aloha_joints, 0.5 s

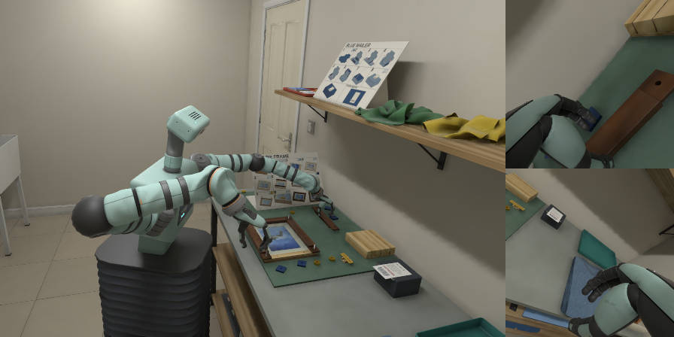R joints 65 119 -31 123 128 -79 57, 408 -357 1153, 0 0 -100, 100 3 0, 33, tips 13 17 105, 20 62 105, 6 62 105. L joints 81 61 -88 49 94 -46 50, 684 469 871, 0 0 -100, -93 -37 0, 45, tips 13 -10 104, 20 -68 105, 5 -68 105. Torso joints 219. Base. Camera 488 -1128 1635, -11 94 -33, 99 14 5
[1.409, 1.071, -1.540, 0.855, 1.645, -0.811, 0.871, 0.56, 0.013, -0.010, 0.104, 0.020, -0.068, 0.105, 0.005, -0.068, 0.105, 1.129, 2.086, -0.542, 2.151, 2.226, -1.378, 0.994, 0.41, 0.013, 0.017, 0.105, 0.020, 0.062, 0.105, 0.006, 0.062, 0.105, 0.219, 0.000, 0.000, 0.000]

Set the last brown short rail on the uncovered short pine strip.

[1.383, 1.038, -1.554, 0.813, 1.642, -0.766, 0.852, 0.57, 0.013, -0.010, 0.104, 0.020, -0.068, 0.105, 0.005, -0.068, 0.105, 1.130, 2.085, -0.539, 2.150, 2.229, -1.383, 0.995, 0.40, 0.013, 0.017, 0.104, 0.020, 0.062, 0.105, 0.006, 0.061, 0.105, 0.219, 0.000, 0.000, 0.000]
